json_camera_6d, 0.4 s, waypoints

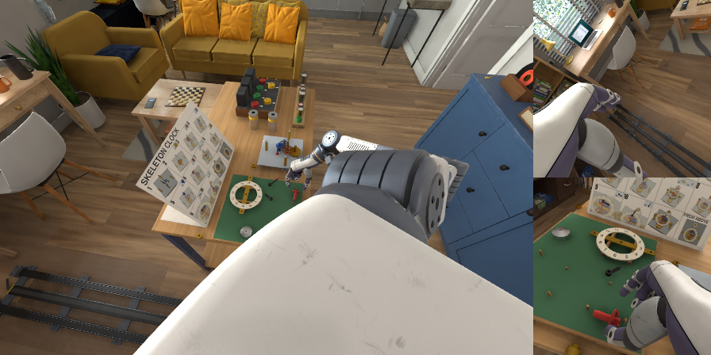R 120 33 830, -9 85 52, -98 -16 11, 29, tips 15 16 124, 15 77 125, 6 43 75, -10 40 66, -22 39 60. L -477 47 265, 0 57 82, 78 51 -36, 96, tips 15 12 123, 21 -106 124, 4 -106 125, -13 -107 122, -28 -104 102. Base. Head -52 55. Camera 767, 0 -57 -82
{"right": {"position": [0.120, 0.033, 0.830], "rotation": [-0.176, 0.498, -0.849, -0.981, -0.164, 0.107], "gripper": 0.029, "thumb": [0.015, 0.016, 0.124], "index": [0.015, 0.077, 0.125], "middle": [0.006, 0.043, 0.075], "ring": [-0.010, 0.040, 0.066], "little": [-0.022, 0.039, 0.060]}, "left": {"position": [-0.477, 0.047, 0.265], "rotation": [0.621, -0.642, 0.450, 0.784, 0.508, -0.357], "gripper": 0.096, "thumb": [0.015, 0.012, 0.123], "index": [0.021, -0.106, 0.124], "middle": [0.004, -0.106, 0.125], "ring": [-0.013, -0.107, 0.122], "little": [-0.028, -0.104, 0.102]}, "base": [0.000, 0.000, 0.000], "head": [-0.901, 0.959]}

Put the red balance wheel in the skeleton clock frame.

{"right": {"position": [0.122, 0.057, 0.861], "rotation": [-0.283, 0.476, -0.833, -0.955, -0.225, 0.196], "gripper": 0.029, "thumb": [0.015, 0.016, 0.124], "index": [0.015, 0.077, 0.125], "middle": [0.007, 0.043, 0.075], "ring": [-0.009, 0.040, 0.066], "little": [-0.021, 0.039, 0.060]}, "left": {"position": [-0.477, 0.047, 0.265], "rotation": [0.621, -0.642, 0.450, 0.784, 0.508, -0.357], "gripper": 0.096, "thumb": [0.015, 0.012, 0.123], "index": [0.021, -0.106, 0.124], "middle": [0.004, -0.106, 0.125], "ring": [-0.013, -0.107, 0.122], "little": [-0.028, -0.104, 0.102]}, "base": [0.000, 0.000, 0.000], "head": [-0.901, 0.959]}
